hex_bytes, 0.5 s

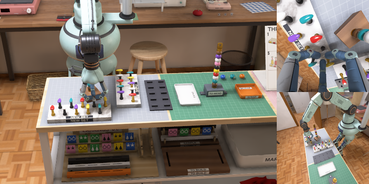R -178 899 1354, 0 100 1, 74 0 67, 14, tips 0 -15 132, 12 7 133, -13 7 133. Base. Camera 965, 1 54 84, 100 -1 0

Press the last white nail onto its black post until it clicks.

8018008168048035E4FFA8008538007977C38018617C8800800800800
